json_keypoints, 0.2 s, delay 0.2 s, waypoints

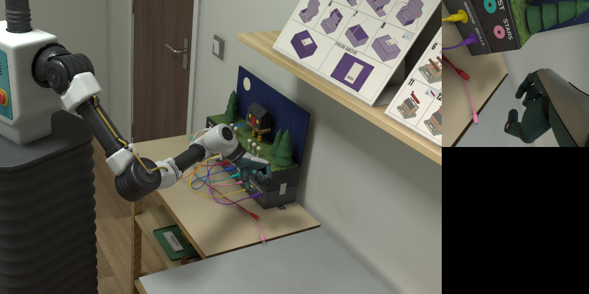R 401 -582 141, -16 -54 -82, 96 -26 -2, 11, tips 17 29 107, 18 65 108, 6 44 74, -10 40 66, -21 39 59. Base. Camera -877 -1298 1067, 73 50 -47, 60 -80 8
{"arm": {"points": [420.3, -517.4, 239.5, 385.9, -578.3, 140.8, 415.9, -586.5, 140.3], "thumb": [17.1, 28.5, 106.7], "index": [17.6, 65.5, 108.1], "middle": [6.4, 43.6, 74.1], "ring": [-9.9, 40.0, 66.2], "little": [-21.1, 39.5, 59.4]}, "base": [0.0, 0.0, 0.000]}

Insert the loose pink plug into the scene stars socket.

{"arm": {"points": [422.3, -578.3, 167.8, 361.8, -617.6, 70.6, 384.2, -639.3, 70.5], "thumb": [17.2, 29.2, 106.7], "index": [16.8, 65.9, 108.0], "middle": [6.4, 43.2, 73.8], "ring": [-9.8, 40.1, 66.9], "little": [-20.8, 39.5, 59.5]}, "base": [0.6, 0.4, 0.000]}
